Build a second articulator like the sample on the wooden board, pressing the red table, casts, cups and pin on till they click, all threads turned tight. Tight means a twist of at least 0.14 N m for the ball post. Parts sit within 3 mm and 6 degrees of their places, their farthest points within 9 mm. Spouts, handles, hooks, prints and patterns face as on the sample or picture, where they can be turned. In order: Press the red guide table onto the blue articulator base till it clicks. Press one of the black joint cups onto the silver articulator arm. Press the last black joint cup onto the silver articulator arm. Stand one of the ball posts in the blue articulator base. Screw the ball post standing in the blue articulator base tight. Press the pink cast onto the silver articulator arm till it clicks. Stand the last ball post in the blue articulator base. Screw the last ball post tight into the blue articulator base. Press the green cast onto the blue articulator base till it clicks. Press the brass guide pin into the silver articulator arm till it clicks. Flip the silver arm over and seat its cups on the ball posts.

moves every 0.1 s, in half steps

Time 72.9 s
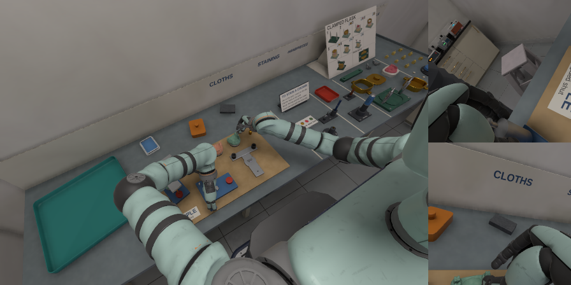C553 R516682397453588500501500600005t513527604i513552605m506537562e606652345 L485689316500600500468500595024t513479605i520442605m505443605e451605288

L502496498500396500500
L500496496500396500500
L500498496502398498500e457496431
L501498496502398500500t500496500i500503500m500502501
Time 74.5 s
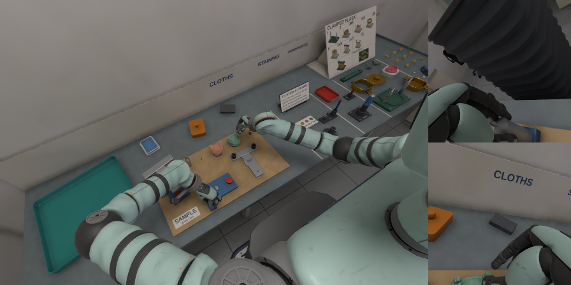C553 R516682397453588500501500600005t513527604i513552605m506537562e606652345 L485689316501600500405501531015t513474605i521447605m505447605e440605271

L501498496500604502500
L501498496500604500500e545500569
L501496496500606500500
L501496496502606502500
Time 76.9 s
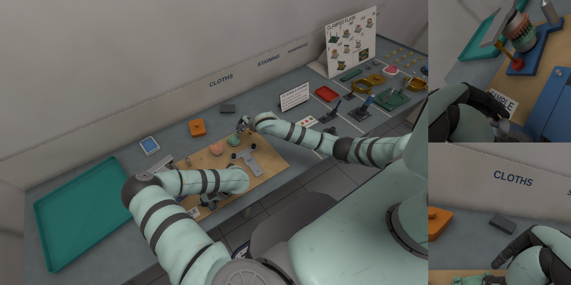C553 R516681397453588500501500600005t513527604i513552605m506537562e606652345 L485690316501600500596499529025t513479605i520443605m505442606e455606293

L502496500498396500500e514494514
L502496500500396500500
L500498498500398500500
L500498496498396500500
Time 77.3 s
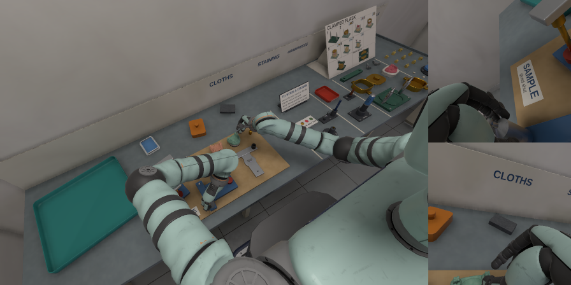C553 R516682397453588500501500600005t513527604i513552605m506537562e606651345 L485690316500600500546500589024t513479604i520443605m505442606e456605294

L500496496498396500500
L500496498500398500500
L502498498500398500500
L500498498500398500500
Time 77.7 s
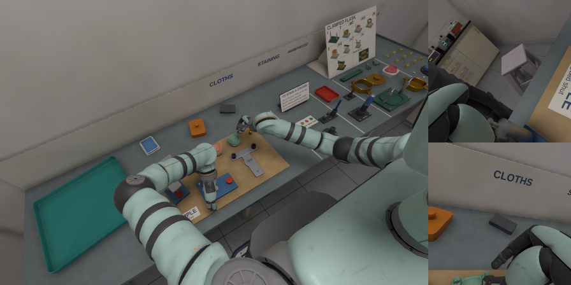C553 R516682397453588500501500600005t513527604i513552605m506537562e606652345 L486689316500600499468501595024t513479604i520443605m505442606e451606288

L500498498500396500500
L500498496502396500500e456496437
L500498496502398500500
L501496496500398500500t500498500i500502500m500504499
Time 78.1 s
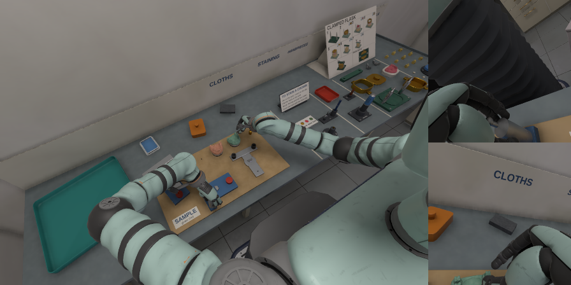C553 R516682397453588500501500600005t513527604i513552605m506537562e606652345 L485689316500600499409500542024t513479604i520443605m505442606e441605274

L501496496500398500500t500496500i500505500m500506499e465488428
L501498496502400500500m500505500
L502498498502418500500t500496500i500505500m500499500
L502496498502444500500i500499500m500499500e489478475
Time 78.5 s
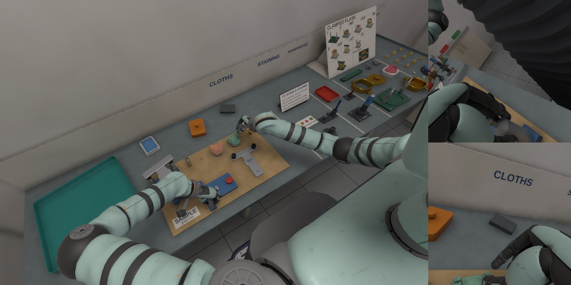C553 R516681397453588500501500600005t513527604i513552605m506537562e606652345 L485689316500600499404500471018t513476604i521446606m506445606e436602261

L504496498502472500500t500499500i499502500m500503499
L504498498502496500500t500495499i499504499m500506499
L502498498502522500500t501492498i499507498m500506498
L502498498500546500500
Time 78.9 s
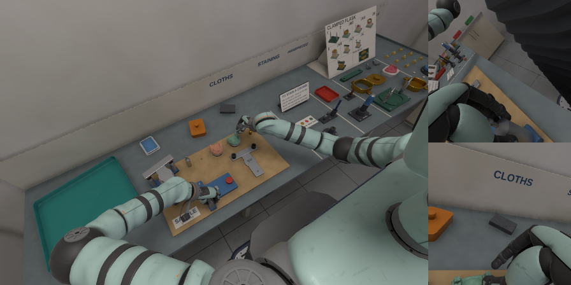C553 R516681397453588500501500600005t513527604i513552605m506537562e606651345 L485689316501600500406500465016t513475604i520447606m506446605e435601260

L502498498500574500500t501491497i499506498m500505498e517522538
L502498498500594500500
L502498498500602500500t501491497m500506498
L502498498500604500500t501489497i499506498e538508576
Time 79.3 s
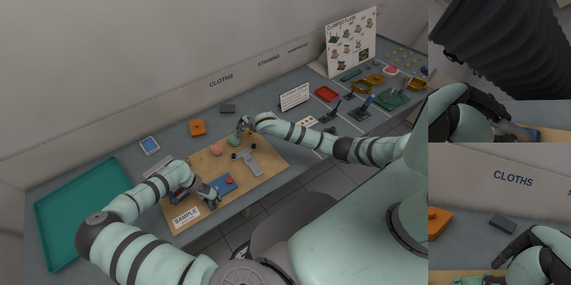C553 R516682397453588500501500600005t513527604i513552605m506537562e606651345 L485689316501600500405501530015t513475604i520447605m506446605e440606271

L502498498500606502500t501488497i499507498m499506498
L502498498500606502500
L502498498500604500500t500487496m499506498
L501498496500604502500m500506498e543494555
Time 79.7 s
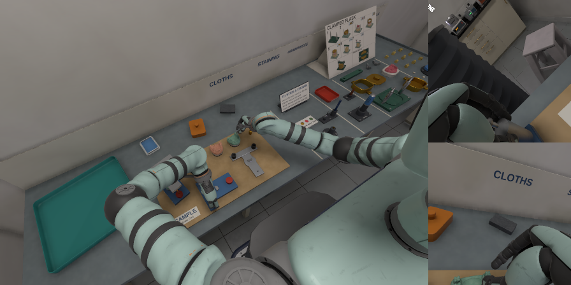C553 R516681397453588500501500600005t513527604i513552605m506537562e606652345 L485689316501600500456501590015t514475604i520448605m505447605e449607285

L501498496502604502500
L500498498502604502500
L500498498500604502500
L500498496500604502500
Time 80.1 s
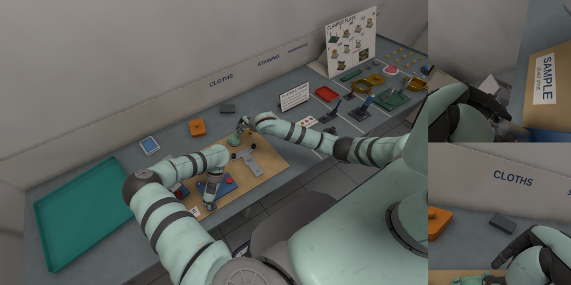C553 R516681397453588500501500600005t513527604i513552605m506537562e606652345 L485689316501600500534500594015t514475604i520448605m505447605e456606293

L500498496502604500500
L500498496502604500500
L500498496500604500500
L501498496500600500500t500490498i499505499m500504499
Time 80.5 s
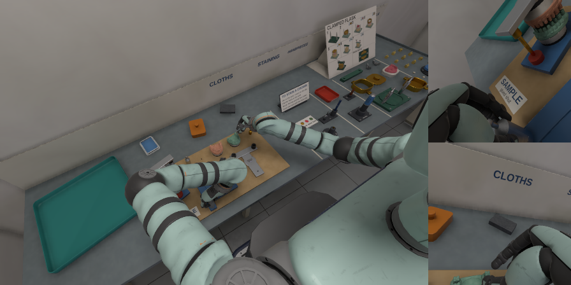C553 R516682397453588500501500600005t513527604i513552605m506537562e606652345 L485689316501600499591500541015t514475604i520448605m505447605e456607293

L501498496502582500500t500497499i500502499m500501499
L500498496502558500500t500501500i500499500m500499500
L500498496502530500500t500501500m500499500
Lt499501500i500498500m500498500
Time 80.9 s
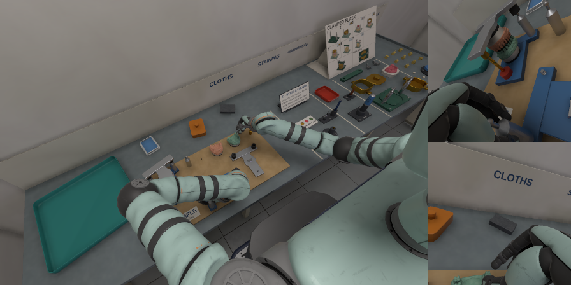C553 R516681397453588500501500600005t513527604i513552605m506537562e606652345 L485689316500600499600500495018t514477604i521447605m505447605e452609288

Lt499502500i500497500m500497500
hold
L502498498500496500500
L502498498500478500500i500498500m500498500
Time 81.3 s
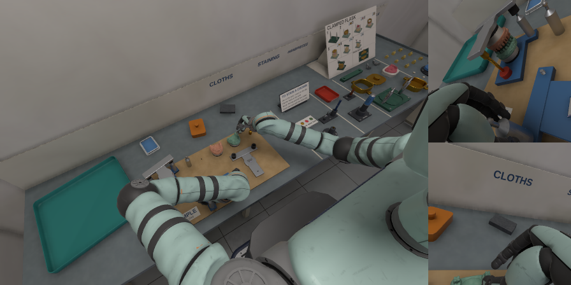C553 R516681397453588500501500600005t513527604i513552605m506537562e606652345 L485690316500600500600500496022t514479604i521444605m505444605e452609288

L500496498500454500500t499500500
L500496500500426500500
L500498500500406500500i499499500
L502498500500398500500
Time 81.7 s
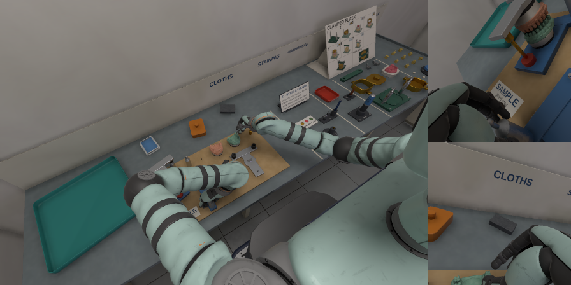C553 R516681397453588500501500600005t513527604i513552605m506537562e606652345 L485690316500600500588500547024t513479604i521443605m505442605e456607293

L502496498500396500500
L502496498500396500500
L500496498500396500500
L500496496500398500500
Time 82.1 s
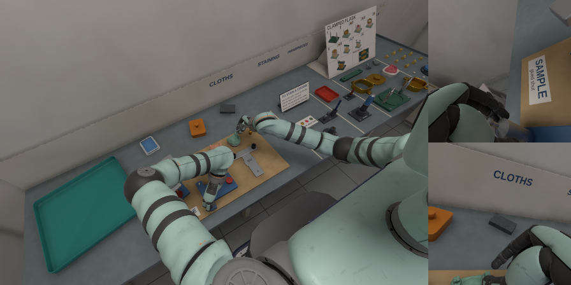C553 R516682397453588500501500600005t513527604i513552605m506537562e606652345 L486689316500600500536500593024t513479604i520442605m505442605e455605294

L500496496500398498500
L500498498500396498500
L500498498500396500500
L500498498500398500500
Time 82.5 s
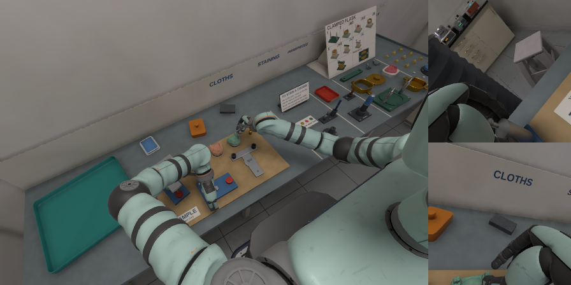C553 R516682397453588500501500600005t513527604i513552605m506537562e606652345 L485689316500600500449500586024t513479604i520442605m505442605e448606285

L500498496500398498500e458500437
L501498496500398500500
L501498496500398500500t500497500i500502500m500502500
L501498496502396500500t500495500i500505500m500505500e465488426
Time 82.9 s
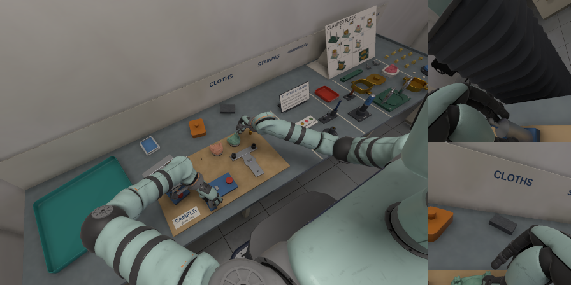C553 R516681397453588500501500600005t513527604i513552605m506537562e606652345 L485689316500600499403500524024t513479604i520442605m505443605e439606270

L502498498502400500500t500495500
L502496498502420500500t500496500i500505500m500505500
L502496498502444500500t500499500i500501500m500501500
L504496498502470500500t501494498i500503499m500503498
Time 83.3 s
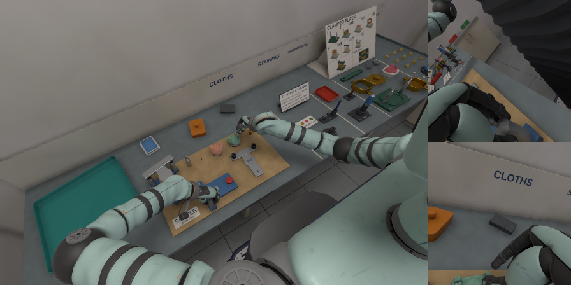C553 R516681397453588500501500600005t513527604i513552605m506537562e606652345 L485689316500600499406500466017t512475605i520446606m505445606e435601260

L504498498502494500500t502489496i499505498m500505497
L502498498500522500500t502486496i499506498m500507497
L502496498500548500500i499506498m500506498
L504498498500574500500i499507498e517518540
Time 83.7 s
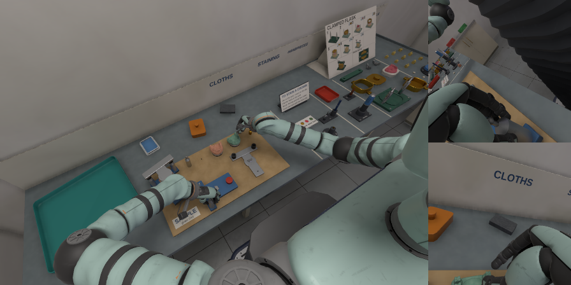C553 R516681397453588500501500600005t513527604i513552605m506537562e606652345 L485689316501600500403500475015t513474604i520446605m505446605e436603260

L504498498500594500500m500507498
L504498498500604500500
L504498498500606500500e538508576
L501496496502604502500
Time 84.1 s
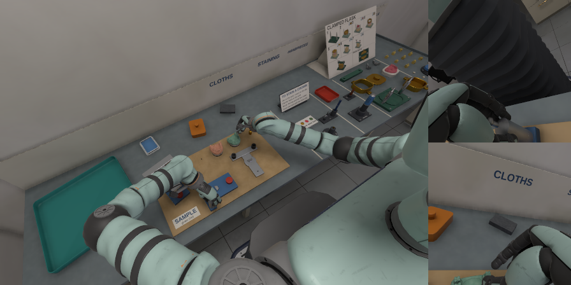C553 R516682397453588500501500600005t513527604i513552605m506537562e606652345 L485689316501600500413501549015t513475604i520447605m505447605e442606275

L501496496500604502500
L501498496500606502500
L501498496500604502500e543496555
L501498496500604502500
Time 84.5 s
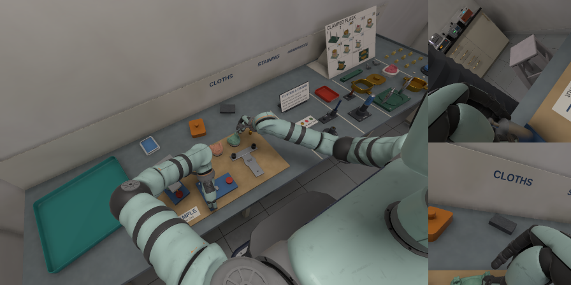C553 R516682397453588500501500600005t513527604i513552605m506537562e606652345 L486689316501600500474500597015t514475605i520447605m505447605e451606288

L500498496500606502500
L500498496500606502500
L500498496502604500500
L498498496502604500500
